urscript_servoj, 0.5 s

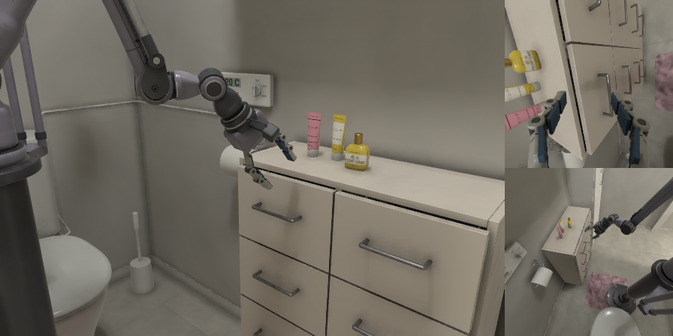R joints -11 37 159 14 54 65, 512 147 223, 54 30 -79, -66 -42 -62, 71. Camera 431 -643 475, 3 95 -30, 100 -4 -1
servoj([-0.1924, 0.6468, 2.7745, 0.2434, 0.9439, 1.1305])
rq_move(85)

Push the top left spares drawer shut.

servoj([-0.1491, 0.4828, 2.6828, 0.2734, 0.9550, 1.0790])
rq_move(1)
